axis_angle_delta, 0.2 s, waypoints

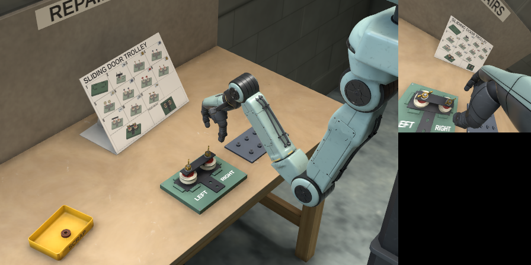R 570 -25 201, 0 0 -100, 95 -32 0, 43, tips 19 13 148, 19 99 150, 8 53 90, -13 48 80. Base. Camera -394 1164 1390, 51 -60 -62, -75 -66 1

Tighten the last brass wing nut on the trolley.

done
